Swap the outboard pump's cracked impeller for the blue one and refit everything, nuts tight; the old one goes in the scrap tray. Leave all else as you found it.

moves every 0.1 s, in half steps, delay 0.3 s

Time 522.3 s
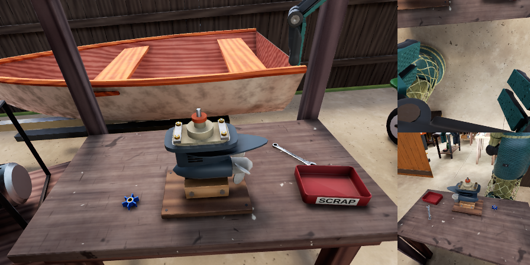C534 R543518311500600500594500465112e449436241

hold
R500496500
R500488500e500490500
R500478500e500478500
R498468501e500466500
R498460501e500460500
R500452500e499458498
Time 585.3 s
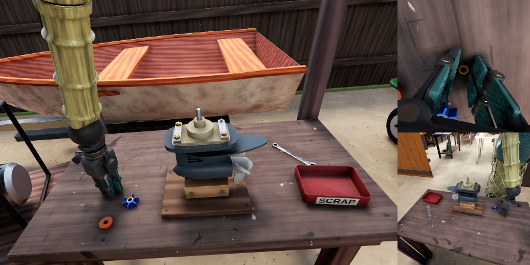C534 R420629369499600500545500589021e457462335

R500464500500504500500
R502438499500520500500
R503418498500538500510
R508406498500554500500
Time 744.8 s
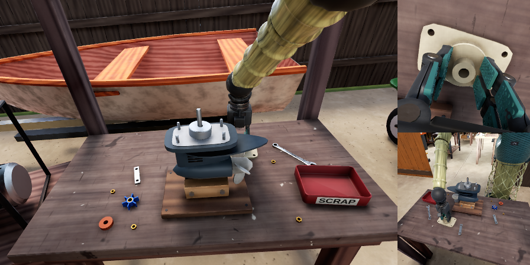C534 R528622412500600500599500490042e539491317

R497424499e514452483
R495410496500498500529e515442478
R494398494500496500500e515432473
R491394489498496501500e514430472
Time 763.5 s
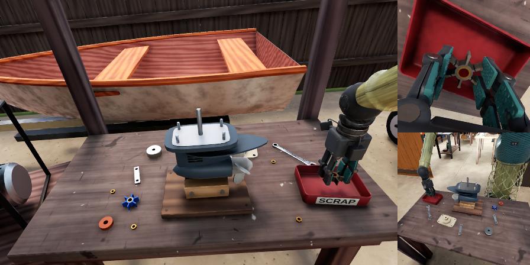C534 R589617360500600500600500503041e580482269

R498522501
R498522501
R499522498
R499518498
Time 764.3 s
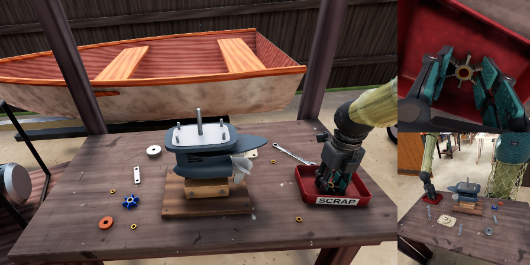C534 R589627360500600500600500503041e578487273

R500500500500500500512
hold
hold
hold
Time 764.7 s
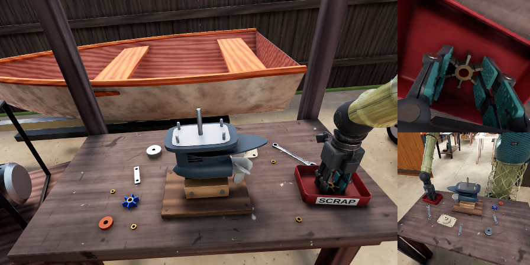C534 R589627360500600500600500503041e578487273

hold
hold
hold
hold
R497496499
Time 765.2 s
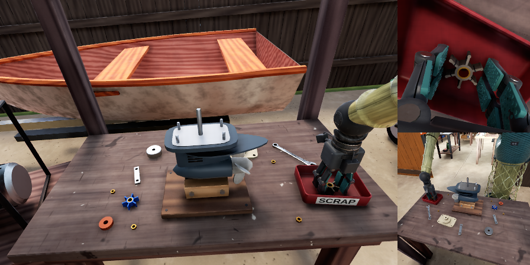C534 R589628360500600500600500503053e578487273

hold
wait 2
R500482500
R499464498e508486482
R497446499
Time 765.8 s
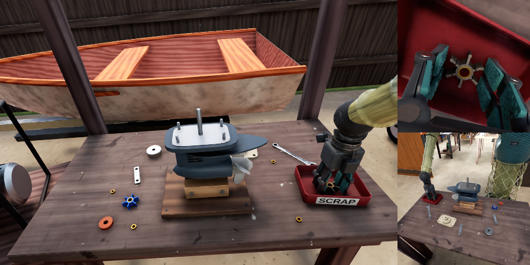C534 R589627360500600500600500503053e578487273

R497438499
R497422502500496500500
R494410501500494500512
R490400499498492501500e506452462
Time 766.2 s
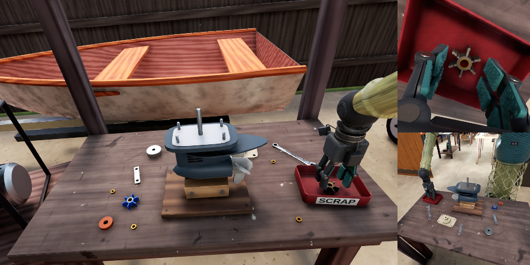C534 R589619360500600500600500503053e579484270

R483394498498492501500e506456462
R475394500500490500500e502450462
R466396501500490500500e499452469
R457400501497488499500e496456472
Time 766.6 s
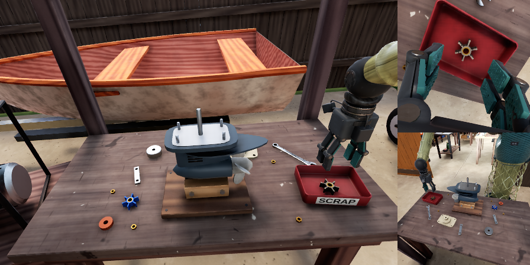C534 R587599360500600500600500507065e581473263

R448402501497488499500e494456476
R436410501498488501500e492458482
R428416501498488501500e489456488
R420426501498488501500e485458494
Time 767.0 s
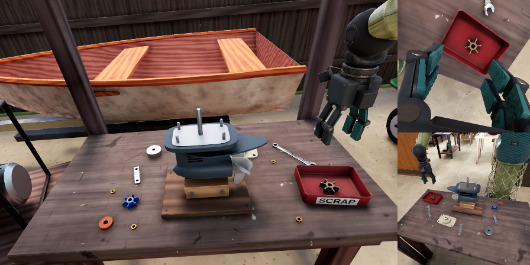C534 R579577360500600501599499516065e581463255

R411436501498486501500e484462500
R404446501500486500500e482464505
R402454500500486500500e481466511
R397462500498486501500e478468519
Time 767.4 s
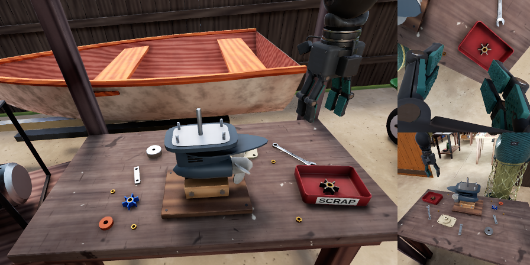C534 R564560359500600500597500525065e579453251

R395470501498486501500e477470524
R393478500498486501500e473470529
R391484501501486502500e470472533
R391490501501486502500e470476537
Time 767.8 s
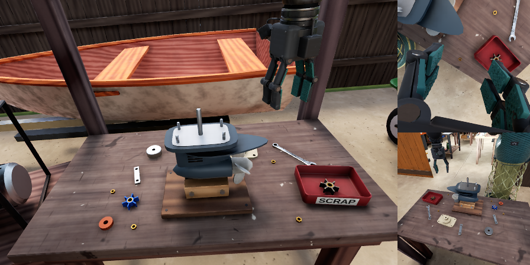C534 R542550359501600500594499535065e575446253

R390494499498484501500e467478544
R392498498498484501500e464478547
R393502500501486502500e461480549
R393508500501486502500e458482553
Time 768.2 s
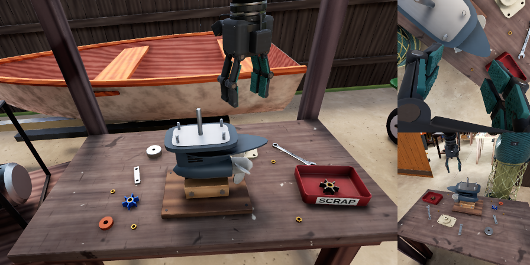C534 R519547358501600500589499545065e568439260

R393514500499486503500e454488558
R393520500498484501500e452492561
R394524502501484502500e449496565
R397534500501486502500e447500566
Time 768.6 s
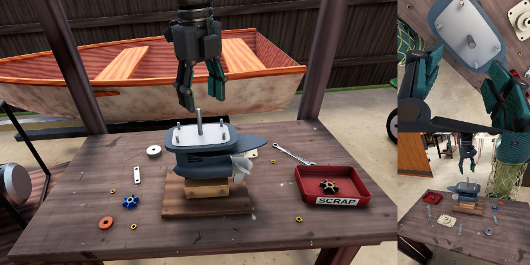C534 R495548358501600500584499555065e558434271

R402542500501486502500e444506568
R406552500501486502500e443514571
R411560501501486502500e441520572
R420568501500488500500e441528572
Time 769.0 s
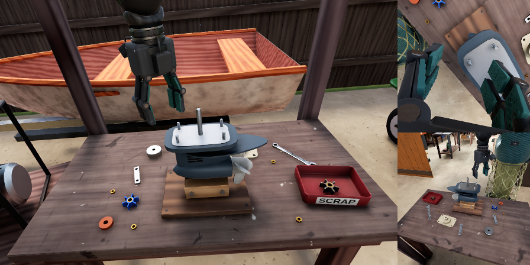C534 R472555357501600500577500564065e546432285

R427576500500488500500e443536571
R436586499501488502500
R445592501501488502500
R454596500501488502500e453556560
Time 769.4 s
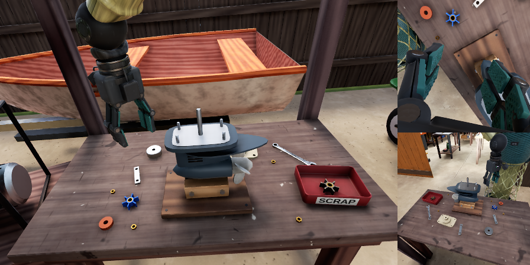C534 R454569357501600500570500571065e532436301

R463600500501488502500e460566556
R473604501501490502500e460566552
R479604500501490502500e462568546
R486604499500492500500e466570542
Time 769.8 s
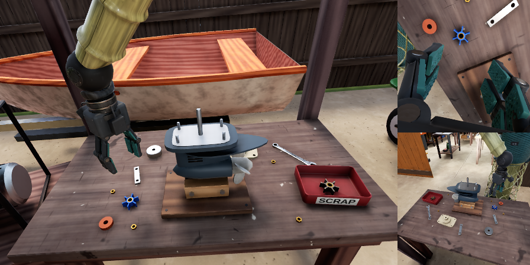C534 R442589357500600500563500578065e520447315

R491596500502492499500e474566535
R497576499503494501500
R499550498
R500524500
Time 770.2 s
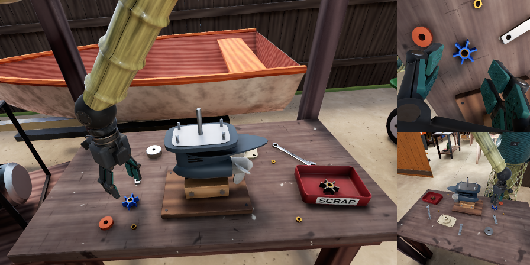C534 R438612357500600499558501582065e511462326

R501506502500498500500
hold
hold
R502502499502500499492
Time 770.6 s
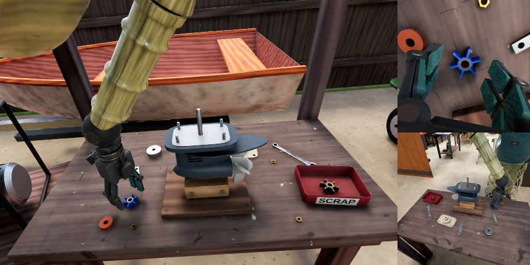C534 R437621357500600500556500583065e508470330

R502506499
R500516500
R500526500
R500530500
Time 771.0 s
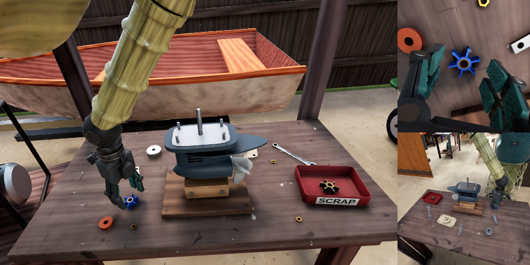C534 R438621357500600500555500583057e508470330

R500526500e498524505
R500516500
hold
hold
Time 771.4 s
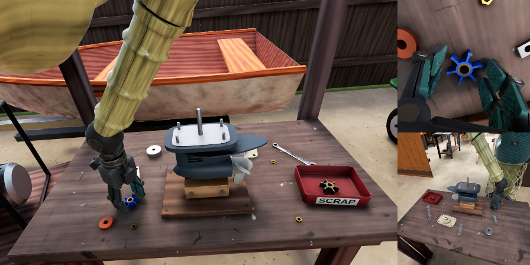C534 R438627357500600500555500583057e506473331

hold
R500500500500500500460
R500500500500500500460
R500498500500500500460
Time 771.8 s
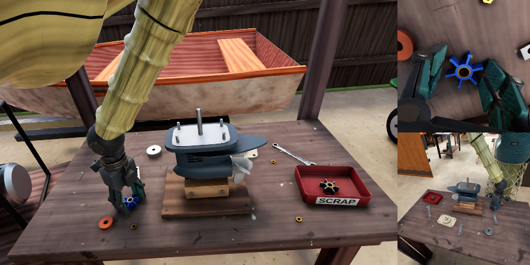C534 R438628357500600500555500583057e506475331

R499498498500500500490
R500500500500500500490
R500500500500500500490
hold
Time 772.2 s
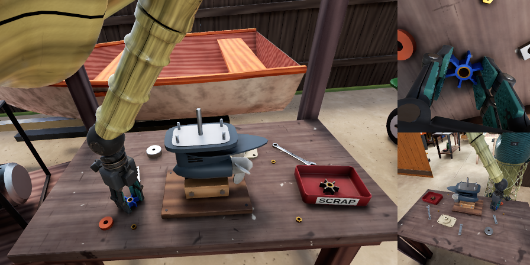C534 R438628357500600500555500583041e506475331

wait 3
R500490500
R500476500
R500450500500506500500
R503424501500514500500e520446478
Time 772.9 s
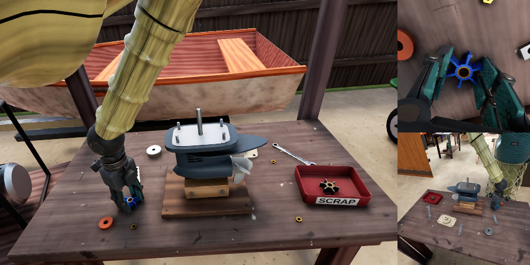C534 R438628357500600500555500583041e506475331

R504404500500520500500e531438469
R507396501500524500500
R514394501497526499500
R517394502497528499500e534430454
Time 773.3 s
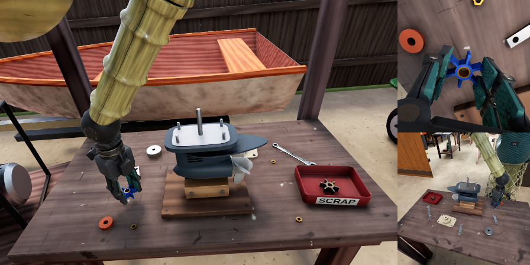C534 R438615357500600501561499579041e508467328

R525396504498530501500e543436449
R534398504500532500500e542436444
R543402503500532500500e543440442
R551406506499534498500e546446438
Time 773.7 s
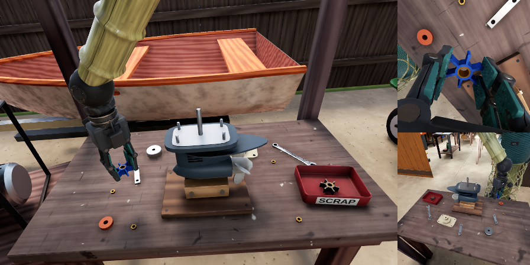C534 R442592357500600501576499565041e515451320

R561412507497534499500
R570422507498534501500
R581430510500532500500e553468434
R588440510499530498500e552478437
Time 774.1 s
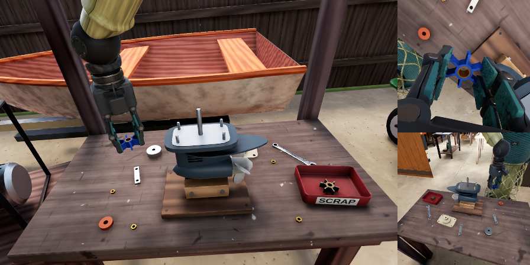C534 R452571359500600501590500544041e525437307

R594452512499530498500e551486440
R598464512499528498500e549494443
R601474513500524500500e547500449
R595486511500520500500e542504456
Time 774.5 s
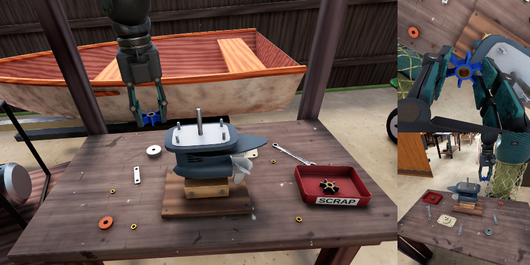C534 R470556361500600500598500522041e537430292

R574492509501516497500e529506470
R550498507501510497500
R521500504
hold
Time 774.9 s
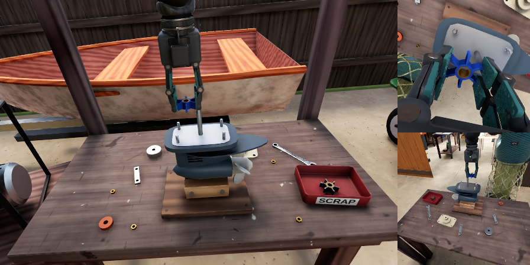C534 R491552364499600500600501504041e548430281

hold
R499498498
hold
R500504500
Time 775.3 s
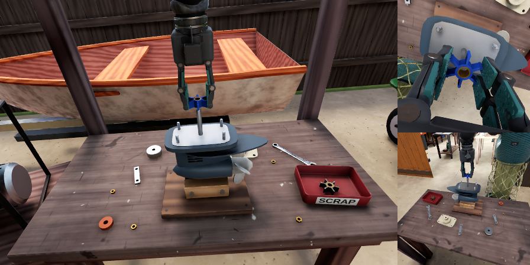C534 R495552364500600501600500502041e551431278

R498514501
R498520501
R498522501
R500516500498502501500
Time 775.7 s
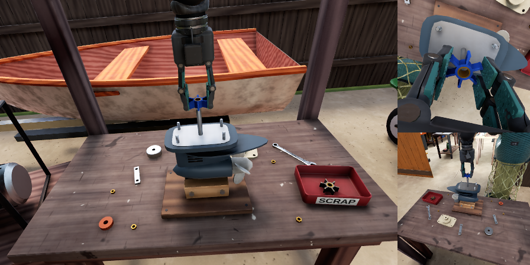C534 R495552364500600501600500502041e551431278

R500508500
R500502500500500500500
hold
hold
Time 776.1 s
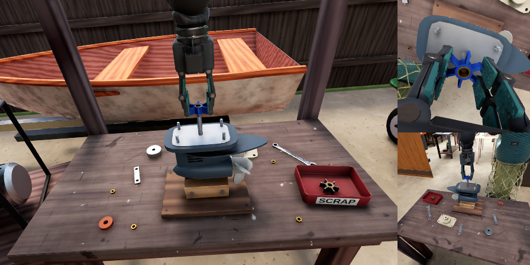C534 R495556364500600500600500501041e550433281

R499514498
R499530498e501514513
R498542501e501520518
R500546500e498522522
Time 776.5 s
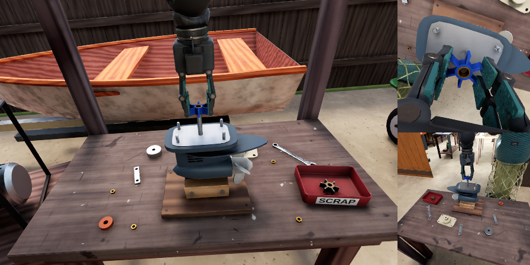C534 R495557365500600500600500501041e551433281

R500548500e498522522
R499548498e497520523
R499544498e496518521
R498536501e497516515
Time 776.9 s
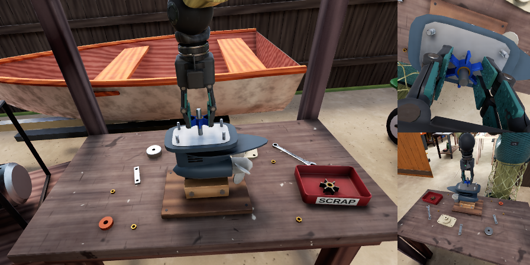C534 R495565365500600500600500501041e550436284

R500522500
hold
hold
R500508500
